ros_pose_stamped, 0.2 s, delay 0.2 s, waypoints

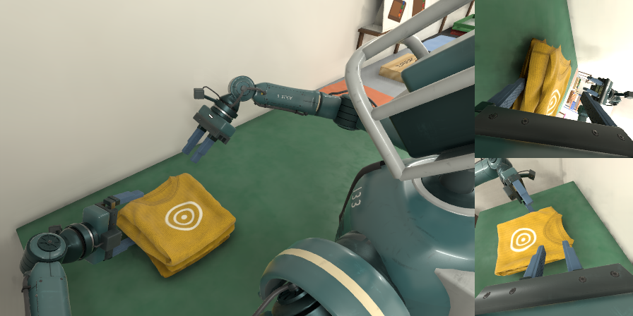R 555 83 144, 7 75 -65, 100 -9 0, 34. L 510 280 81, 31 -85 -43, 14 -41 90, 110. Base. Camera -24 410 638, 61 -50 -62, -65 -76 -1
right_pose: {position: {x: 0.5548, y: 0.0834, z: 0.1443}, orientation: {x: -0.673, y: -0.612, z: -0.307, w: 0.280}}
right_gripper: {position: 0.0339}
left_pose: {position: {x: 0.5100, y: 0.2797, z: 0.0814}, orientation: {x: 0.835, y: 0.143, z: 0.094, w: 0.524}}
left_gripper: {position: 0.1096}
base: {forward: 0.0000, left: 0.0000, turn_left: 0.000}

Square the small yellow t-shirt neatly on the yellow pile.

right_pose: {position: {x: 0.5545, y: 0.0829, z: 0.1442}, orientation: {x: -0.670, y: -0.615, z: -0.306, w: 0.281}}
left_pose: {position: {x: 0.5108, y: 0.2756, z: 0.0793}, orientation: {x: 0.834, y: 0.141, z: 0.095, w: 0.525}}
left_gripper: {position: 0.1100}
base: {forward: 0.0000, left: -0.0004, turn_left: 0.000}
